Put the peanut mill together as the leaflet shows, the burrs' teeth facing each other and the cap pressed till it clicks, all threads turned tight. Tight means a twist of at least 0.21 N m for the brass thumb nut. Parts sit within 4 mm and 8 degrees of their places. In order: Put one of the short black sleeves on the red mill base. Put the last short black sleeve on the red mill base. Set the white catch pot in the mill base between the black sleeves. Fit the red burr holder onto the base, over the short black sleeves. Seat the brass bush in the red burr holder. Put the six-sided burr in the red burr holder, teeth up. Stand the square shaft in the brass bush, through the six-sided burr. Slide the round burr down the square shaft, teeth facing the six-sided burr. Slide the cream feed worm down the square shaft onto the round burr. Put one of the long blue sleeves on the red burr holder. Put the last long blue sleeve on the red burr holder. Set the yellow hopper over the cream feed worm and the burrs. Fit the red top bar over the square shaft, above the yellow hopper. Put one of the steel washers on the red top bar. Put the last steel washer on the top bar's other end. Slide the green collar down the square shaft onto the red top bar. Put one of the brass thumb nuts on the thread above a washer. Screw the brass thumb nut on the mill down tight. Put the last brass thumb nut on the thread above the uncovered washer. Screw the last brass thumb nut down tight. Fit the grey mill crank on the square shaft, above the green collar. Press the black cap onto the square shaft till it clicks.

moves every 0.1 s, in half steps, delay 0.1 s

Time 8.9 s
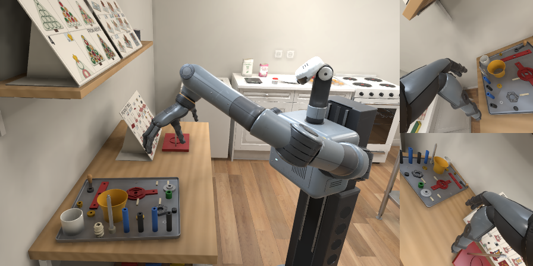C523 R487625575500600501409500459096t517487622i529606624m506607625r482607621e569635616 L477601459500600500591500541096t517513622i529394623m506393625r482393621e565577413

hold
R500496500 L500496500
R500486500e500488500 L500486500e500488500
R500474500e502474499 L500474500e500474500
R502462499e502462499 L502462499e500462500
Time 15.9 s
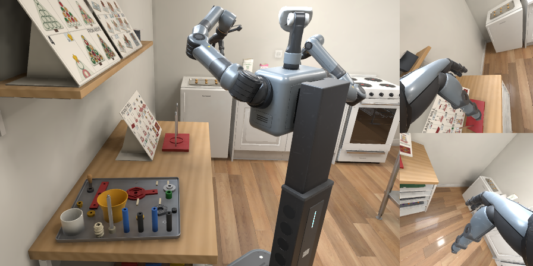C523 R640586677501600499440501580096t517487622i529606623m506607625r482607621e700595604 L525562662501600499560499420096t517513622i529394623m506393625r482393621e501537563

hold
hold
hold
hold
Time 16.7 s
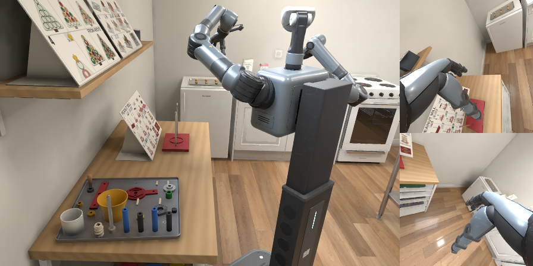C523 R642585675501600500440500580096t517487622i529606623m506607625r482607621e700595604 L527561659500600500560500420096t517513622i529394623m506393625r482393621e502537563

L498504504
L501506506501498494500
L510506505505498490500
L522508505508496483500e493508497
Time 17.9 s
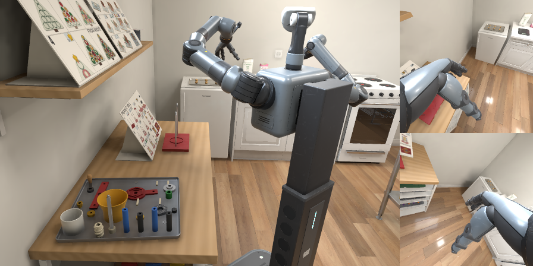C523 R642585675501600500440500580096t517487622i529606623m506607625r482607621e700595604 L547565665554581523567476430096t517513622i529394623m506393625r482393621e495544561

L556486499500470416500e476534484
L549478496493468408500e476536484
L541472494489468401500e474538481
L530470491482466398500e475538478
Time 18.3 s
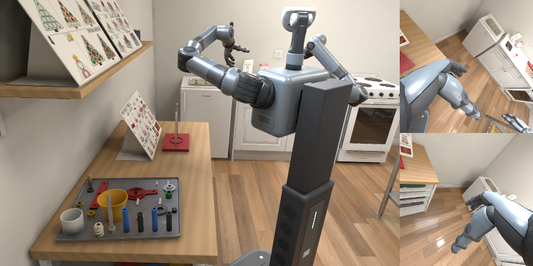C523 R642585675501600500440500580096t517487622i529606623m506607625r482607621e700595604 L561560665585536539553436444096t517513622i529394623m506393625r482393621e490551558

L514466489473466392500e475538475
L503466489466466387500e478540476
L488470491461466388500e476544472
L474478492457468384500e478546471
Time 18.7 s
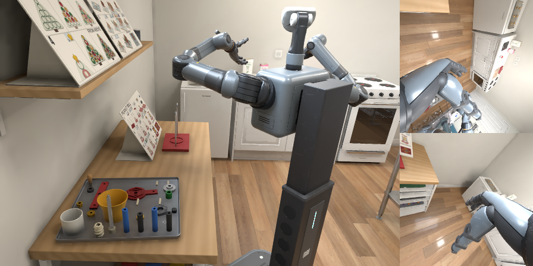C523 R642585675501600500440500580096t517487622i529606623m506607625r482607621e700596604 L564551664575477562497405469096t517513622i529394623m506393625r482393621e485559553

L463488493453470381500e478544469
L455502492448472382500
L449510494448474382500
L446522493449476383500
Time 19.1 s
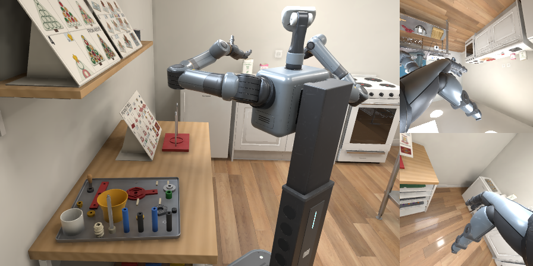C523 R642585675500600500440500580096t517487622i529606623m506607625r482607621e700595604 L555547664524460588424435491096t517513622i529394623m506393625r482393621e481567546

L444532492448476384500
L445542491450476388500
L448550488455476392500e492532472
L451556485458476397500e492528468
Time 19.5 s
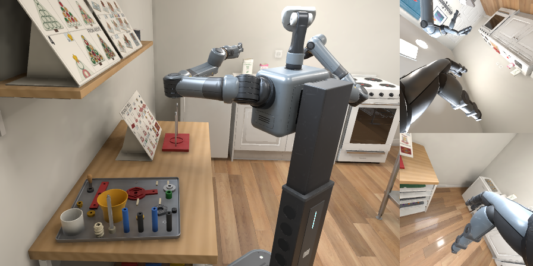C523 R642585675501600500440500580096t517487622i529606623m506607625r482607621e700595604 L541555662484497599402514484096t517513622i529394623m506393625r482393621e478575539

L455560483460476400500e494524471
L461560482462476408500e495526468
L464562480465476413500e496524470
L470558478471474422500e497516476
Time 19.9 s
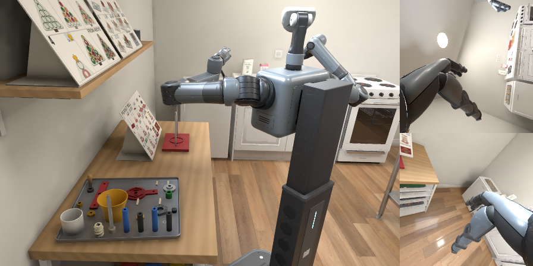C523 R642585675501600500440500580096t517487622i529606623m506607625r482607621e700595604 L531570659482543588441567455096t517513622i529394623m506393625r482393621e477581532

L475558478474474431500e497516476
L477552479477476439500e498514478
L480546479479478447500e498510482
L486540481483480457500e498508485
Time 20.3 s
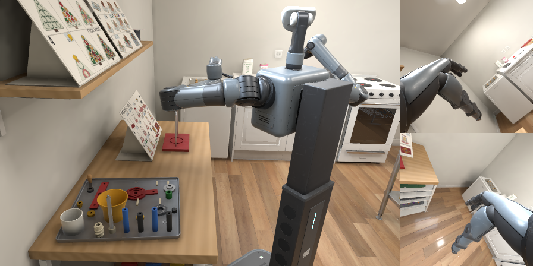C523 R642585675501600500440500580096t517487622i529606623m506607625r482607621e700595604 L525583653497567574492574433096t517513622i529394623m506393625r482393621e476585527

L490534483486484466500e500506488
L490526487489488474500e500502493
L494518490491490482500e500500496
L497510495495494489500
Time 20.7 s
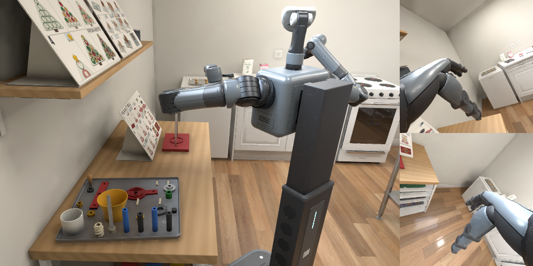C523 R642585675501600500440500580096t517487622i529606623m506607625r482607621e700595604 L523591649508574567521564426096t517513622i529394623m506393625r482393621e476586524

L499504498
hold
hold
L500498500
R500490500e500490500 L500490500e500488500
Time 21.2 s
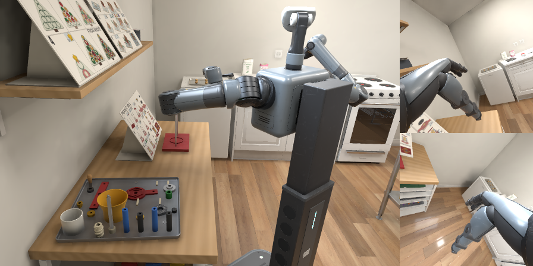C523 R642585675501600500440500580096t517487622i529606623m506607625r482607621e700595604 L523593649510575565526561426096t517513622i529394623m506393625r482393621e476587523

R500474500e500474500 L500474500e500472500
R500460500e500460500 L500460500e500460500
R501456497e500456500 L501456497e500456500
R501458497e500458500 L501456497e500458500
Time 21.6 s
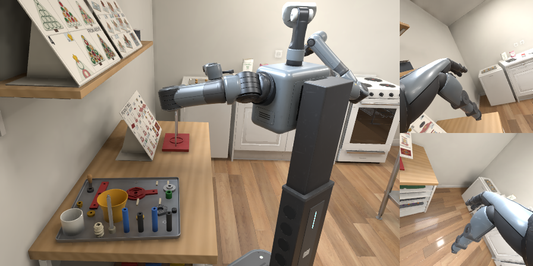C523 R642579675501600500440500580096t517487622i529606623m506607625r482607621e700590604 L523587649510575565526561426096t517513622i529394623m506393625r482393621e476581523

R500466500e501464497 L500466500e500466500
R498482501 L498482501
hold
R500500500 L500502500
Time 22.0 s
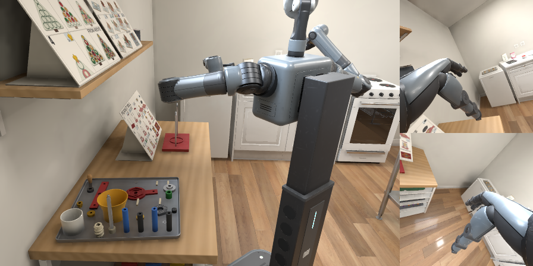C523 R642572675501600500440500580096t517487622i529606623m506607625r482607621e701583604 L523580648510575565526562426096t517513622i529394623m506393625r482393621e476574523

hold
hold
hold
L500498500 B500500495
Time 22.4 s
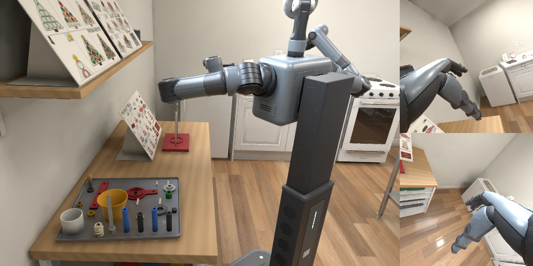C523 R642572675501600500440500580096t517487622i529606623m506607625r482607621e700583604 L523581648510575565526561426096t517513622i529394623m506393625r482393621e476574523

B500500484
B500500469
R504500500 L504500502 B500500455
R507502500 B500500444
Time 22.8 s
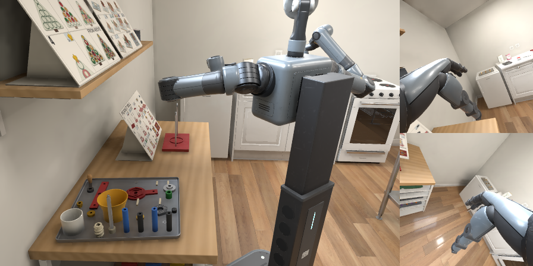C523 R650572672501600500445500584096t517487622i529606623m506607625r482607621e704583599 L530580653514575565522561424096t517513622i529394623m506393625r482393621e476574529

R507502500 B500500436
L504498500 B500500431
B500500427
R499498498 B500500427
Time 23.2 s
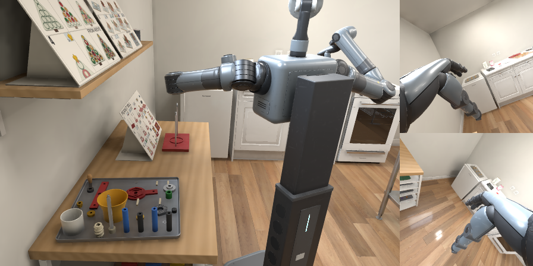C523 R679573660501600500463500593096t517487622i529606623m506607625r482607621e715583579 L557580665527575561506561421096t517513622i529394623m506393625r482393621e478574553

B500500429
B500500433
B500500439
B500500449
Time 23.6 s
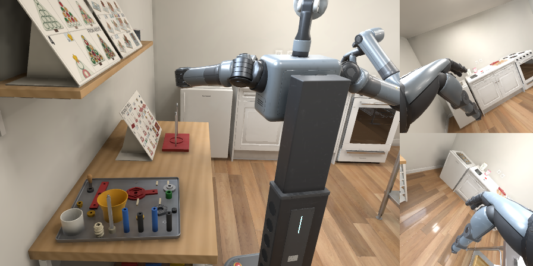C523 R705573641500600500484500599096t517487622i529606623m506607625r482607621e723583554 L587580672539575554489561422096t517513622i529394623m506393625r482393621e487574580

L497500499 B500500460
R496498500 B500500473
R494498501 L493500500 B500500487
R495500503 B505500498
